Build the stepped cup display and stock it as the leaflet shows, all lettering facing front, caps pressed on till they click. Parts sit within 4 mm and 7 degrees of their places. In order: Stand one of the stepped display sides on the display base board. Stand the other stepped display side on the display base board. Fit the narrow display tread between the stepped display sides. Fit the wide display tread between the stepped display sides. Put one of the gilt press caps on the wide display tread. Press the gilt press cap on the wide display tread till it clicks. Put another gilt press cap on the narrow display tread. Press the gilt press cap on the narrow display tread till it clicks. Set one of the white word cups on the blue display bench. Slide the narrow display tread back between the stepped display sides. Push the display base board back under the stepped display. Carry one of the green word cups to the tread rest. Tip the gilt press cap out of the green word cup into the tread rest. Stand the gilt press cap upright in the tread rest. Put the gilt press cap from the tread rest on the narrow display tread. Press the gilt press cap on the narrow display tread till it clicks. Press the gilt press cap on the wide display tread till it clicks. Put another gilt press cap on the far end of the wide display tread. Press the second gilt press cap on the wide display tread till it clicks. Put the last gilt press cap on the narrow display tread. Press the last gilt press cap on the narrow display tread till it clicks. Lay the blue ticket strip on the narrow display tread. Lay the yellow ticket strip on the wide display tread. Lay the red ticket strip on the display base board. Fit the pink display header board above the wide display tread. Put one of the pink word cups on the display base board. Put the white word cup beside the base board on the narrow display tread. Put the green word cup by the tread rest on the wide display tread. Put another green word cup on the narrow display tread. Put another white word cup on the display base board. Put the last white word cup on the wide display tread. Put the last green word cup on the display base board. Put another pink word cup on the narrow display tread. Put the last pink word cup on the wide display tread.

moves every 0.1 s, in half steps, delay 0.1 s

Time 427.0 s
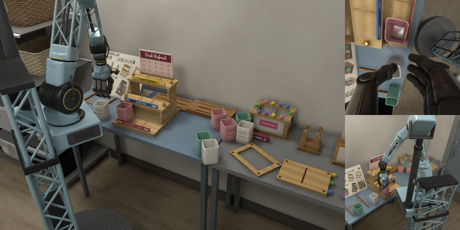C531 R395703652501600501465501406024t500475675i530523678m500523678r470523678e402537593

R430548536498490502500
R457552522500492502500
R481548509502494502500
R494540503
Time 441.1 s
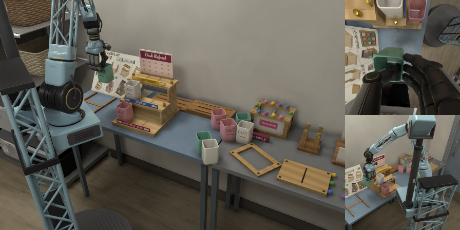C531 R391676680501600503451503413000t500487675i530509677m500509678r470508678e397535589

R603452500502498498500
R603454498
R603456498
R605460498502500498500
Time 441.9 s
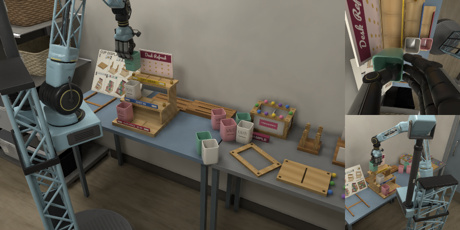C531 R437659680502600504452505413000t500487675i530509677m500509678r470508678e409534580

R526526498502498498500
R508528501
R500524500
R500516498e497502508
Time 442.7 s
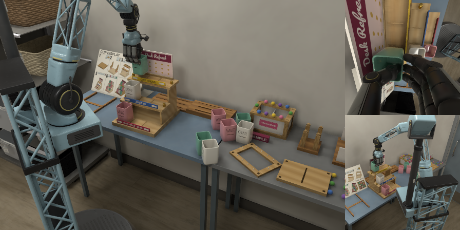C531 R442666680503600505452505412000t500487675i530509677m500509678r470508678e412536584

hold
hold
R503506504498502502500
R503514508497502505500
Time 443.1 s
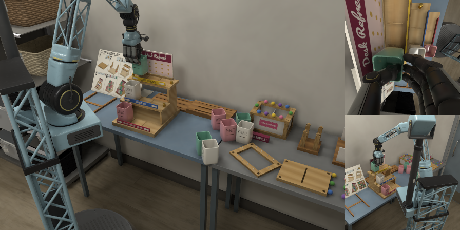C531 R442666680503600505452505412000t500487675i530509677m500509678r470508678e412536584

R503522506497500505500
R500524502
R500520498500500500500
R499514496
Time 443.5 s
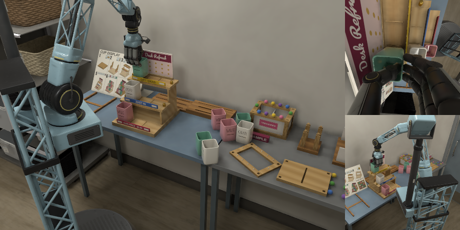C531 R442671681500600502452502412000t500487675i530509677m500509678r470508678e415539588

R500510498
R498506498
hold
hold
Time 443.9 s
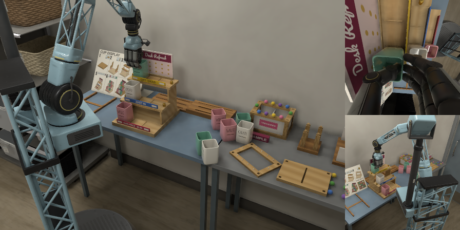C531 R442673681500600502452502412000t500487675i530509677m500509677r470508678e416539588

Rt500518492i500491497m500491496r500489495
Rt500506498i500497499m500497499r500496499
R500498498t500499500i500501500m500501500r500501500
hold
Ri500501500m500501500r500501500
R500500500t500500499m500501500r500501500
Rt500498500i500503500m500503500r500503500
Rt500493500i500507500m500508500r500508500
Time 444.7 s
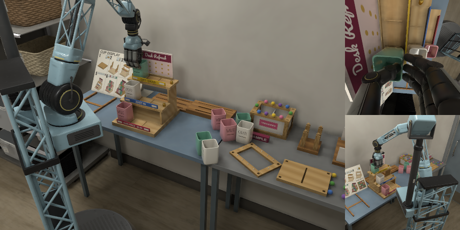C531 R442673681500600502452502412003t500484676i530511678m500511678r470510678e415539588

Rt500488500i500510500m500511500r500512500
Rt500491500i500509500
Rt500495500m500506500
Rt500499500
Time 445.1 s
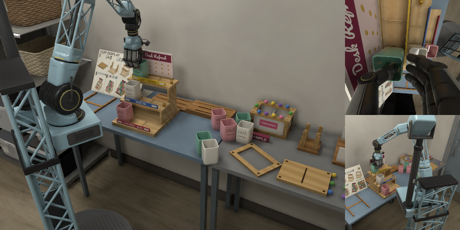C531 R442673681500600502452502412021t500476676i530520678m500520678r470520678e415539588

R500486500
R500464500
R502450498500504500500
R501452496498508500500
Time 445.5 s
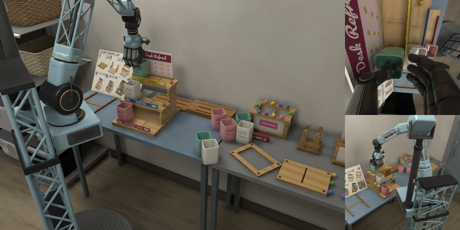C531 R442668681500600502451502413025t500474676i530522678m500523678r470523679e414537585

R512456488498518500500
R526456472500528500500
R542464454500536500500
R551478444500538500500
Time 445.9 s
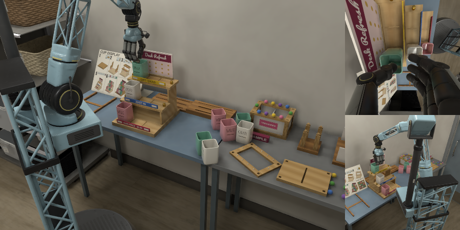C531 R446659677501600502438502421025t500474676i530522678m500523678r470523679e410534579

R555496442498538500500
R556508442498538500500
R556514440498538500500
R556516440500538500500
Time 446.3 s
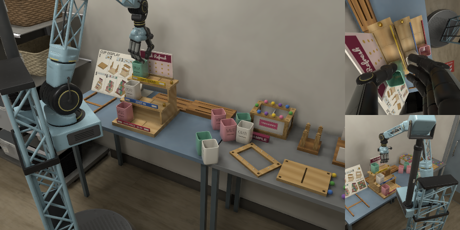C531 R457659664501600501419502442025t500474676i530522678m500523678r470523679e410533575

R552520440500538500500
R552522440500538500500
R553524442498538500500
R553526442498538500500
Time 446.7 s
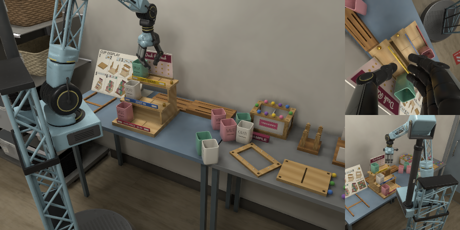C531 R467662654501600502407501463025t500474676i530522678m500523678r470523679e411532572

R553528442500538500500e510502501
R553528442500538500500
R551528442498536500500
R553528444498536498500
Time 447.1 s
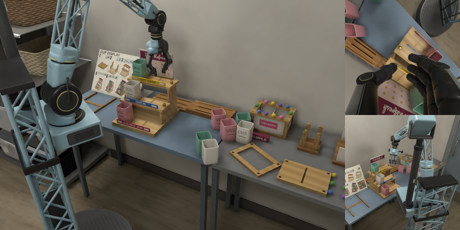C531 R478668642500600501400500490025t500474676i530522678m500523678r470523679e414533572

R553528442500538498500
R553526442500538500500
R553526442500538500500
R553528442500538500500
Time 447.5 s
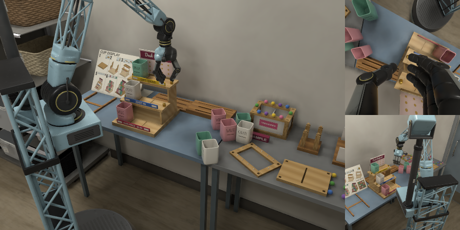C531 R489674630500600500402500518025t500474676i530522678m500523678r470523679e419534571

R551528442500538498500
R553528442498538498500
R553528444498538500500
R551530444500538500500
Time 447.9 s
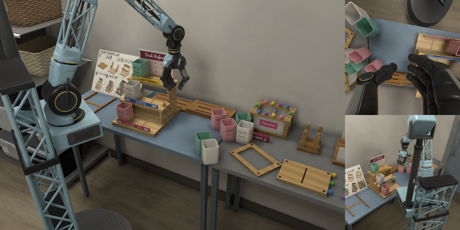C531 R500680618501600500410501544025t500474676i530522678m500523678r470523679e425537571

R551530442500538500500
R551532442500538498500
R551534444500538498500e536520509
R549536447500538500500e538524511
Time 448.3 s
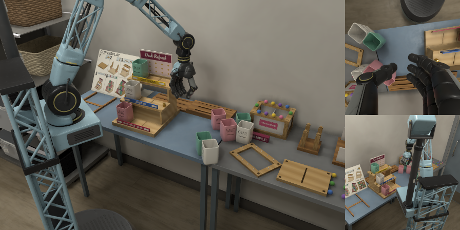C531 R511686606500600500426500568025t500474676i530522678m500523678r470523679e433540572

R547538447500538500500
R547542447500538498500
R545546449500536498500
R544550452500536500500
